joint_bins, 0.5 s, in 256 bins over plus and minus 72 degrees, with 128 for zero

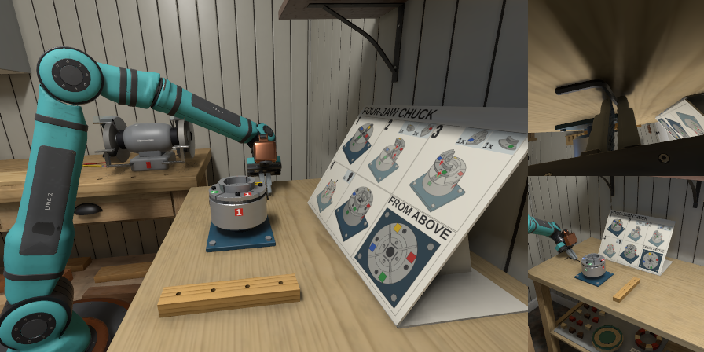R joints -31 13 102 -43 93 127, 669 191 865, 4 -77 -64, 100 6 0, 6. Camera 646 -569 1134, 2 96 -28, 100 -3 -4

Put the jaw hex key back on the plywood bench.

128 127 127 128 130 127 55
